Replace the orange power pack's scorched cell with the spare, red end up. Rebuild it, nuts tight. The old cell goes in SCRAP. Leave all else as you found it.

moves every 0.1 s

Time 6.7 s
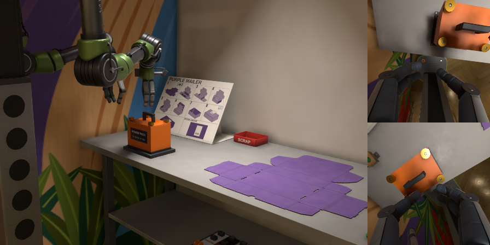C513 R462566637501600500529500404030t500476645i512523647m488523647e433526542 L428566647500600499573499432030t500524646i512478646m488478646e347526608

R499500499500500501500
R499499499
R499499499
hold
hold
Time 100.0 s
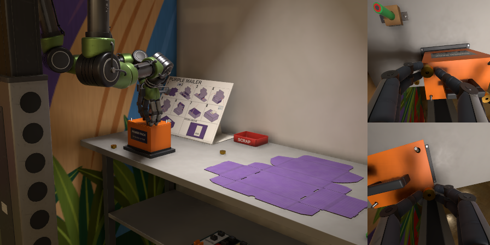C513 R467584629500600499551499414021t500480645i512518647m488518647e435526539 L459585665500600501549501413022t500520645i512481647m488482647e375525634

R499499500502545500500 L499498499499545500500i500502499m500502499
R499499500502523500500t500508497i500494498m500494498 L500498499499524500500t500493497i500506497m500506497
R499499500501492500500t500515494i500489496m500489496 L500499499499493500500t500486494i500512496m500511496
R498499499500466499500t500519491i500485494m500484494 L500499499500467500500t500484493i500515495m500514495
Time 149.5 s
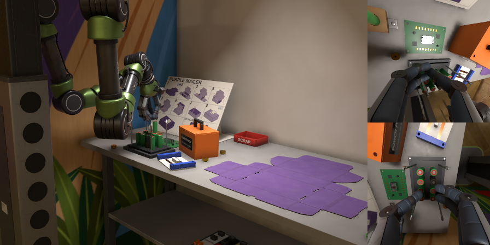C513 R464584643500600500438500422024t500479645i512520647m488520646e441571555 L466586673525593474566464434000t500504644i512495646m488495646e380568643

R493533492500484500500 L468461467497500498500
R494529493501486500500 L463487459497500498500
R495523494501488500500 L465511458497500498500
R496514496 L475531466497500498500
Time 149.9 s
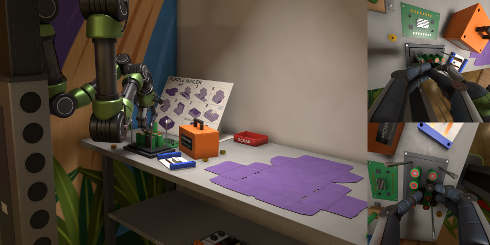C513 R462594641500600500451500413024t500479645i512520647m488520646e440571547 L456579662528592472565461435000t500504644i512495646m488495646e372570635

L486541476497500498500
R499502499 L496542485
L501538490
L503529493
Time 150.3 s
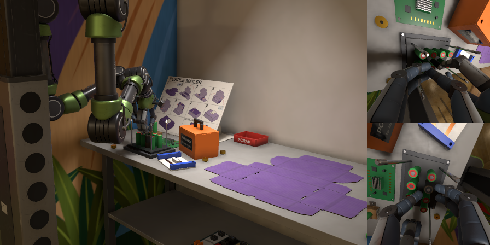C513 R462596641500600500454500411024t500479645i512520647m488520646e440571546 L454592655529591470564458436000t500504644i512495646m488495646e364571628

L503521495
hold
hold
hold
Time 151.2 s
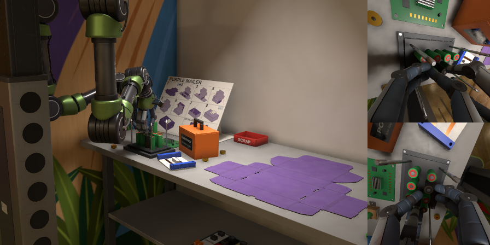C513 R462596641500600500454500411024t500479645i512520647m488520646e440571545 L455597654529591470564458436000t500504644i512495646m488495646e363571627

L500508498
L500508498i500501500
L500509498
L500510498t500498499
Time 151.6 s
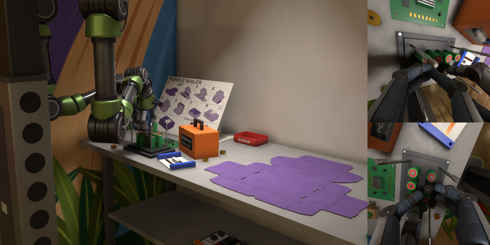C513 R462595641500600500454500411024t500479645i512520647m488520646e440571545 L455598654530591470564458436000t500505645i512498645m488498645e363571627

L501510498
L501511498
Lt500497499i500496502m500497502
L500510498t500497499
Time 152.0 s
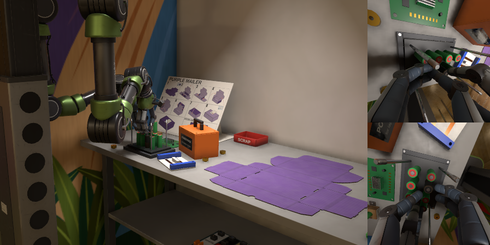C513 R461596640500600500454500411024t500479645i512520647m488520646e440571545 L455599654530590470564457436000t500507645i512501643m488501643e363571627

L500510498
Lm500495503
Lt500497499i500494503m500494503
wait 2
R501504500 L500510498i500493503m500493503
R501509500 L500511498
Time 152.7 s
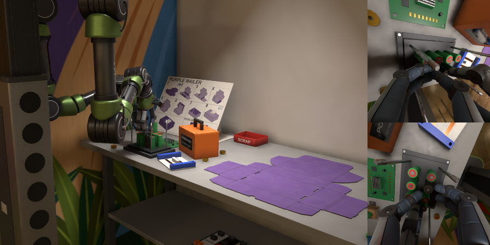C513 R462596640500600500454501411024t500479645i512520647m488520646e440571545 L455599654530590470564457436000t500507645i512502642m488502642e363571627

R501512500 L500512498t500497499
R501513500 Lm500492504
R501512500 Li500492504
R501510500t500503500i500496500m500496500 L500512498t500497498
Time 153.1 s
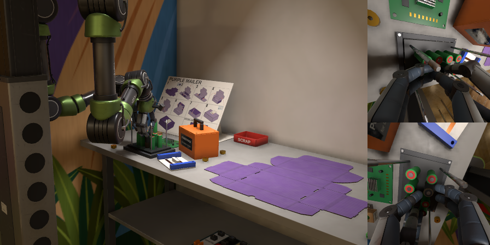C513 R462600640500600500454500411024t500479645i512520647m488520646e439571544 L455600654530590470564457436000t500508645i512502641m488503641e363571627

R501507502t500504500i500495500
R502505503t500504500i500495500m500496500 Lt500498499i500491505
R502503503t500499500i500495500m500495500 L500512497
Ri500495500 Lm500490505
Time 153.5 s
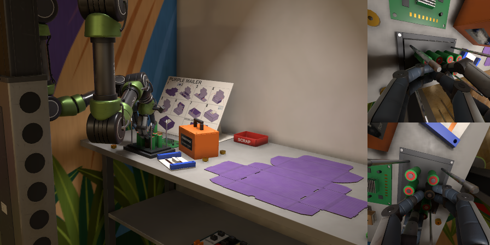C513 R462602641500600500454500411016t500482645i512515647m488516646e439571544 L455600654530590470564457436000t500509645i512503641m488503641e363571627

Ri500499500m500498500
Rt500512496i500491497m500492497 L500512498500500501500
Rt500525489i500482492m500483492 Li500490505
Rt500531483i500476487m500476488 Lt500498499
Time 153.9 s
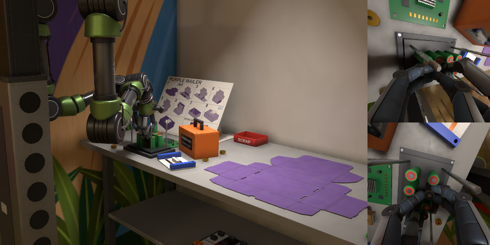C513 R462602641500600500454500411011t500485644i512513646m488513646e439571544 L455600654531590470564457436000t500509645i512503641m488503641e363571627

Ri500476487
Ri500475487m500476488 Lm500489505
hold
L500512497
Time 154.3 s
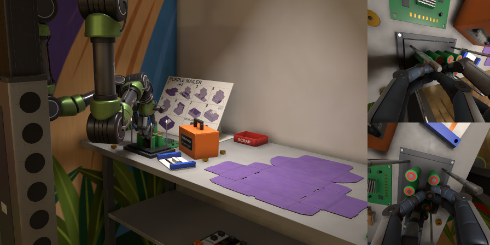C513 R462602641500600500454500411009t500486644i512512646m488513646e439571544 L455600654531590470564457436000t500509645i512503640m488503640e363571627

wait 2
Lt500498500i500489506
R502499501
hold
Lt500499499
R501499500500499500500
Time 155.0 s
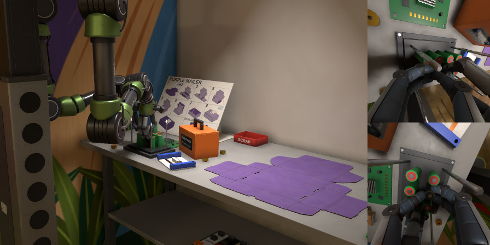C513 R462602641500600500454500411009t500486643i512512646m488513646e439571545 L455600654531590470564457436000t500509645i512503640m488503640e363571626

Li500488505
Lm500488506
R501499500500500500500
R501498500 L500512497m500488506
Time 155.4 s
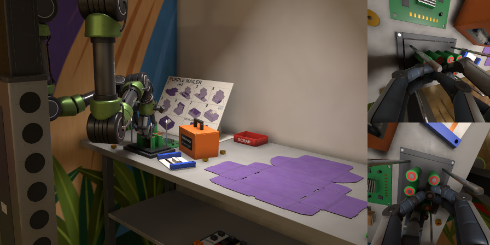C513 R462602641500600500455500411009t500486644i512512646m488513646e439571545 L455600654531590470564457436000t500509644i512503639m488504640e363571626

R501495500
R501493500
R501491501 Lt500499500
R501489501
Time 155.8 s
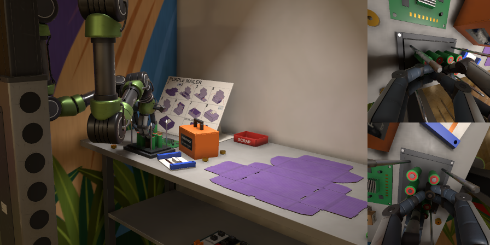C513 R462601641500600500455500411009t500486644i512512646m488513646e439571545 L455600654530590470564457436000t500509644i512503639m488504639e363571627

R501489501
R501489500
R501486500
R501488500
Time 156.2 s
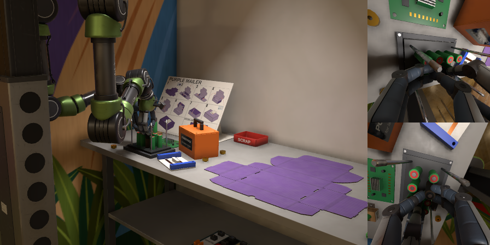C513 R462597642500600500455500411009t500486643i512512646m488513646e440571546 L455600654530590470564457436000t500509644i512503639m488503639e363571627

R500492500 L500512498m500487506
L500512498
R500501500 L500513498
hold
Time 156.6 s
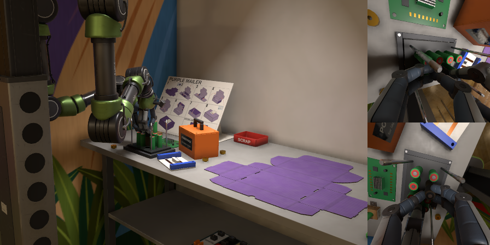C513 R462596642500600500455500411009t500487643i512512646m488513646e440571547 L455600654531590470564457436000t500509644i512503639m488503639e363571627

hold
hold
Lt500499500
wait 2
R501487500 L500505498t500499500
R501472500 L499496499t500499500
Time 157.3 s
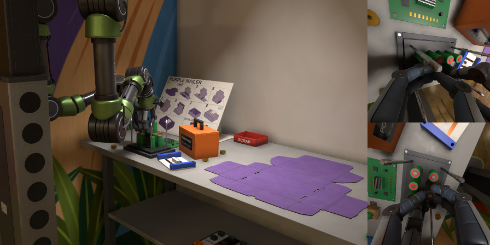C513 R462594642500600500455500411009t500487643i512512646m488513646e440571547 L455600654530591470564457436000t500509644i512502639m488502639e363571626

R501455500 L497484502t500499500
R500446500500501500500 L494471505t500501500i500489506
R499437499500503500500t500527485 L489458509501500501500t500508502i500486505m500485505
R498431499501505499500 L482452511503500503500t500520502i500479503m500479503
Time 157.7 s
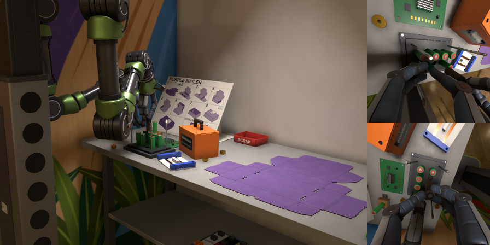C513 R463578642500600500453500412009t500487643i512512646m488513646e441571555 L453591656529591470564458436008t500513645i512488646m488488646e364571627

R499427498504506498500 L466466515506500506500t500526501i500475501m500474501
R502427499506507498500 L451486516509500509500
R511430502507507498500 L440504507511500512500m500489499
R522436506506507498500 L436514494512500513500t500503500m500497500
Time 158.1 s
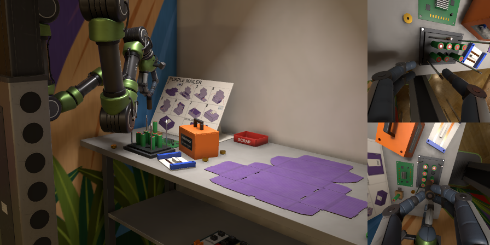C513 R464555643503600506447507415009t500487643i512512646m488513646e444569569 L439586660521596479568470433053t500536646i512466647m488465646e362571626

R538454511503507498500 L440521476513500513500i500499500
R552474515500507499500 L447526463513501514500t500499500m500501500
R561497518497507500500 L461535462512501513500i500501500
R565513519496506501500 L473542470511501512500m500501500
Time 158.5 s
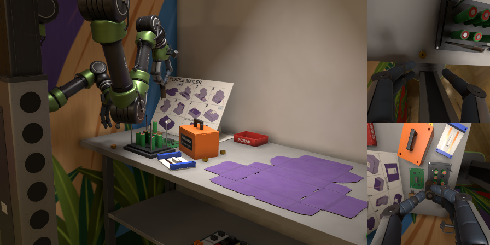C513 R480547648504600506441507420009t500487643i512512646m488513646e451564582 L423595650507599492570489430052t500535646i512466647m488466647e348569613

R566524519497506500500 L485542482509500509500
R565529519499506500500 L492535491507500507500t500499500m500501500
R564530519500507499500 L496523496i500501500m500501500
R564531519501507499500 Lt500499500
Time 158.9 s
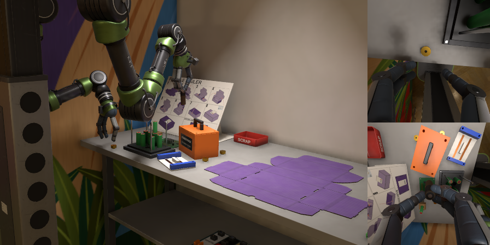C513 R500556654503600503435505424009t500487643i512512646m488513646e458562584 L420606647499600499571500429051t500534646i512467647m488467647e340567610

R564531519502507498500
R564531519503507498500
R564532519503507498500
R564532519503507498500
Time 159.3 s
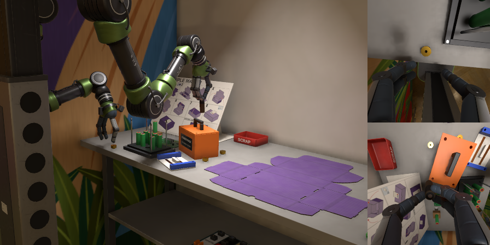C513 R521565661505600505430507429009t500487643i512512646m488513646e465559586 L420606647499600499571500429050t500534646i512467647m488467647e340567609

R563532519502507498500
R563531519502506498500
R563531519502506498500
R563531519503506498500
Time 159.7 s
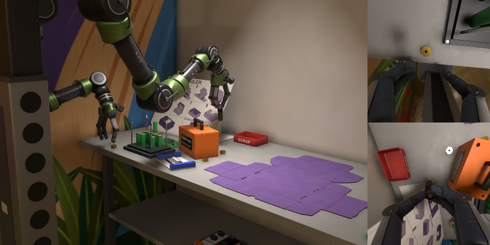C513 R541575667506600506425508434009t500487643i512512646m488513646e473554589 L420606647499600499571500429050t500534646i512467647m488467647e340567609

R563531519503507498500
R562530519503507498500t500526486i500475487
R559528518503506498500
R553526517502506499500
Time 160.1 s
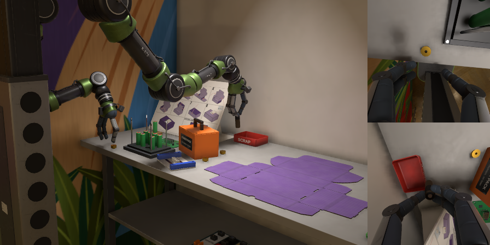C513 R561585674508599507421511440009t500486643i512512646m488513646e483546595 L420606647499600499571500429050t500534646i512467647m488467647e340567609

R542521513502504499500
R531515510502503499500
R518509506
R508504503501501499500
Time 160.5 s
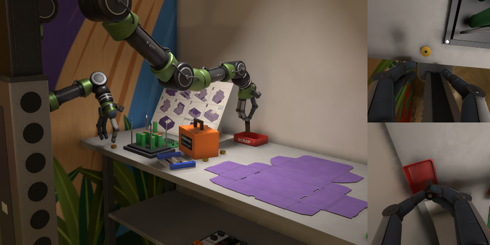C513 R571590677508599509419512443009t500486643i512512646m488513646e491536600 L420606647499600499571500429050t500534646i512467647m488467647e340567609

hold
R500500500
hold
hold
hold
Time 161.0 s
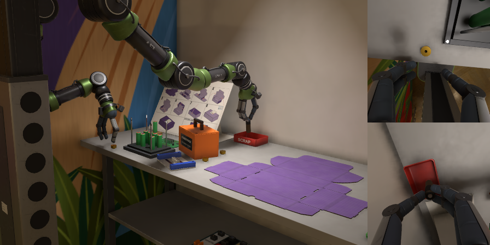C513 R571590677509599509419512443009t500486643i512512646m488513646e491535600 L420606647499600499571500429050t500534646i512467647m488467647e340567609

hold
hold
R498499499
hold
hold
R498498499
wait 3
R499506499
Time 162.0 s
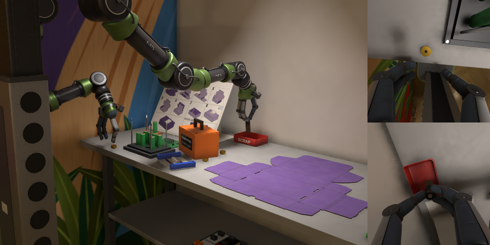C513 R571590677509599509419512443009t500486643i512512646m488513646e491536600 L420606647499600499571500429050t500534646i512467647m488467647e340567609

R499514499501500499500
R499521498
R499523498
R499521499
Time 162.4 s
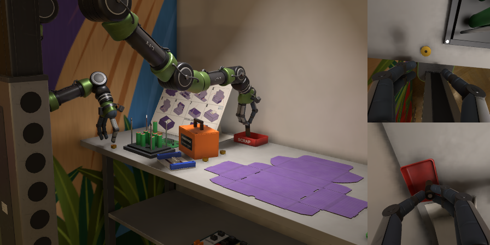C513 R571595677509599510419513443009t500486643i512512646m488513646e491536600 L420607647499600499571500429050t500534646i512467647m488467647e340567609

R499518499
R499512499
hold
hold
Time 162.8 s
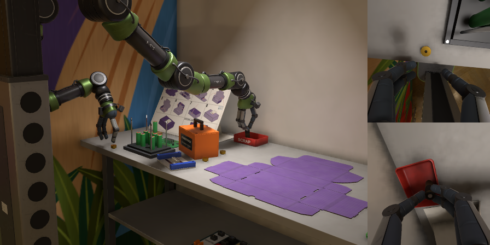C513 R571600677509599510419513443009t500486643i512512646m488513646e491536600 L420607647499600499571500429050t500534646i512467647m488467647e340567609

hold
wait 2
R499501500
R499503500
R499505500
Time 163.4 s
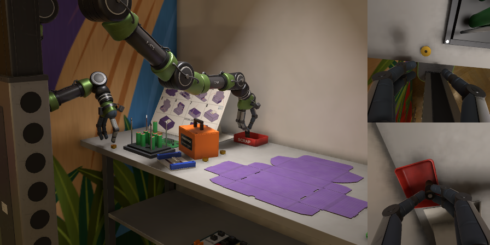C513 R571601677509599510419513443009t500486643i512512646m488513646e491536600 L420607647499600499571500429050t500534646i512467647m488467647e340567609

R499506499
R499505499
hold
R499499499
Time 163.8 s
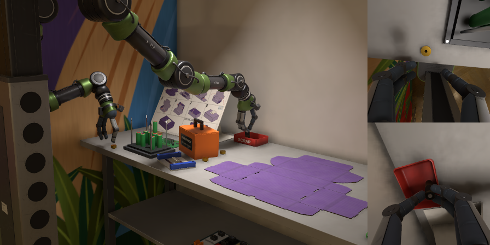C513 R571602677510599510419514443009t500486643i512512646m488513646e492535601 L420606647499600499571500429050t500534646i512467647m488467647e340567609

hold
hold
hold
hold
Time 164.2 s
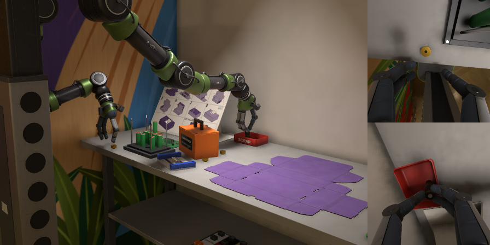C513 R571602677509599510419513443009t500486643i512512646m488513646e492535601 L420607647499600499571500429050t500534646i512467647m488467647e340567609

hold
Rt500516493i500484493m500485493
R499500499t500503499i500497499m500497499
Rt500499500i500501500m500501500
Rt500498500i500502500m500502500
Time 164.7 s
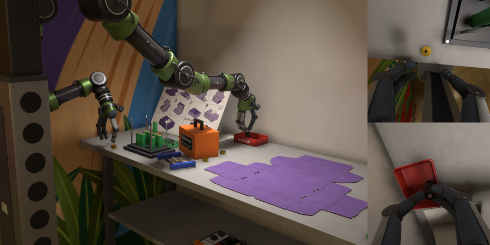C513 R571602677509599510419513443011t500485644i512513646m488513646e491535601 L420606647499600499571500429050t500534646i512467647m488467647e340567609

Rt500497500i500503500m500503500
Rt500494500i500508500m500507500
Rt500490501i500511500m500510500
R499497499t500497501i500504500m500504500
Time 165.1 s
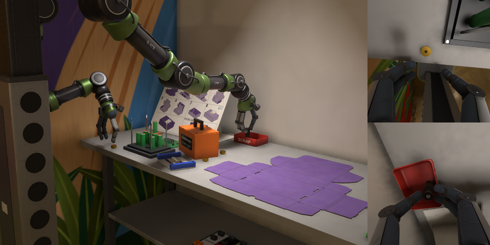C513 R571603677509599510419513443025t500478644i512521646m488520646e491535600 L420607647499600499571500429050t500534646i512467647m488467647e340567609

R499486499t500501501
R498472499m500498500
R491456497499499501500
R480449494498498501500i500499500
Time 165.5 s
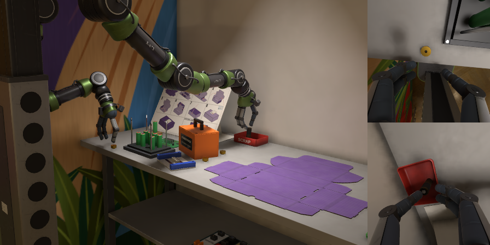C513 R570596677509599510419513443025t500479645i512521646m488521646e490537600 L420606647499600499571500429050t500534646i512467647m488467647e340567609

R464455489
R449466485498497501500
R439481482t500499500
R434492480498497502500
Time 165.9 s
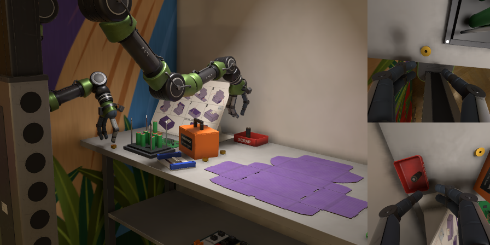C513 R557584673508599508420512441024t500479645i512520646m488520646e482547595 L420606647499600499571500429050t500534646i512467647m488467647e340567609

R431498480
R430501481498497502500
R430502484498498502500
R429503488498497502500
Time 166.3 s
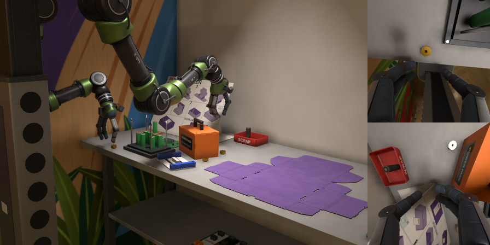C513 R539584668507600507422510439025t500478645i512520646m488520646e469557587 L420606647499600499571500429050t500534646i512467647m488467647e340567609

R429503495498497502500
R429503501498497502500
R430502510498498502500
R432502517498498502500
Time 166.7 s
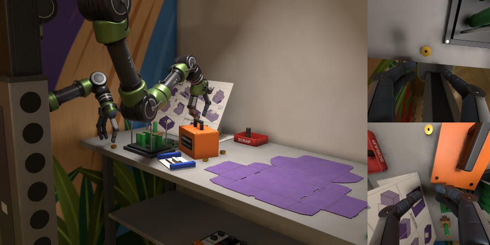C513 R514585667505600505424507436025t500478645i512520646m488520646e459562582 L420606647499600499571500429050t500534646i512467647m488467647e340567609

R435502526498498502500
R438502533498497502500
R442502540
R446502545498497502500
